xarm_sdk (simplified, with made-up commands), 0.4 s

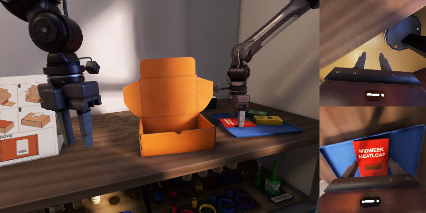R 420 -323 19, 0 0 -100, 84 -54 0, 90. L 337 309 141, 0 0 -100, -77 -64 0, 40. Base. Camera -44 323 293, 84 -48 -26, -50 -86 -5
right.set_servo_cartesian([419.5, -323.5, 18.8, -179.8, 0.1, 57.1])
right.set_gripper_position(692)
left.set_servo_cartesian([337.0, 309.1, 140.8, 179.9, -0.1, -50.3])
left.set_gripper_position(307)
base.move(0.0, 0.0, 0.0)

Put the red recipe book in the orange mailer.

right.set_servo_cartesian([419.4, -323.0, 65.4, -179.9, 0.1, 57.1])
right.set_gripper_position(656)
left.set_servo_cartesian([337.0, 309.0, 140.9, 179.9, -0.1, -50.3])
base.move(0.0, 0.2, 0.0)
